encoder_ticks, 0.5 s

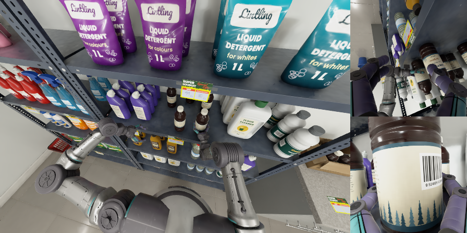R joints 109 -14 8 93 -6 97 88, 472 -33 86, 86 33 38, 36 -93 0, 56, tips 0 -33 95, 8 35 97, -8 34 97. L joints 117 88 79 119 -64 -66 -146, 313 239 120, 38 -55 -74, 92 18 34, 46, tips 0 29 96, 8 -28 96, -8 -28 96. Torso joints 567. Camera 55 18 631, 61 15 -78, 23 -97 0
3286,1890,2140,3110,1976,3152,3052,56,0,-33,95,8,35,97,-8,34,97,3384,3054,2950,3398,1325,1302,384,46,0,29,96,8,-28,96,-8,-28,96,567

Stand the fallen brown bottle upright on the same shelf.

3268,1905,2154,3100,1957,3154,3034,42,0,5,82,8,1,89,-8,-1,88,3383,3055,2949,3400,1324,1304,384,46,0,29,96,8,-28,96,-8,-28,96,568
